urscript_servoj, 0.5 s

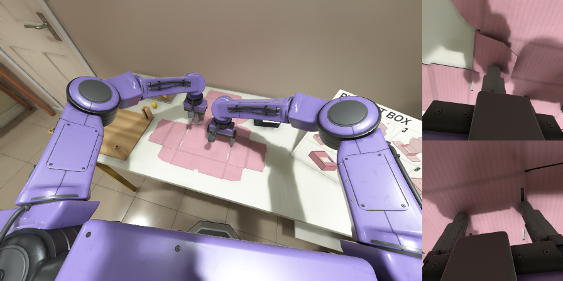R joints 101 3 56 74 -48 -73 93, 522 14 15, 0 0 -100, -18 -98 0, 94. L joints 102 16 51 63 -41 -77 49, 617 140 35, 1 1 -100, -17 -98 -1, 0. Torso joints 714. Base. Head 7 56. Camera 119 8 618, 55 7 -83, 12 -99 0
servoj([1.7611, 0.0583, 0.9815, 1.2949, -0.8332, -1.2826, 1.6187]) # right
rq_move(1) # right
servoj([1.7751, 0.2794, 0.8981, 1.1004, -0.7075, -1.3460, 0.8527]) # left
rq_move(255) # left
set_torso([0.714])
set_base([0.000, 0.000, 0.0000])
set_head([0.1252, 0.9835])

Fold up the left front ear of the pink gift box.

servoj([1.7485, 0.0527, 0.9775, 1.2818, -0.8359, -1.2809, 1.6123]) # right
rq_move(0) # right
servoj([1.9907, 0.6247, 0.7856, 1.6234, -0.8749, -1.2440, 0.9410]) # left
rq_move(254) # left
set_torso([0.713])
set_base([0.000, 0.000, 0.0003])
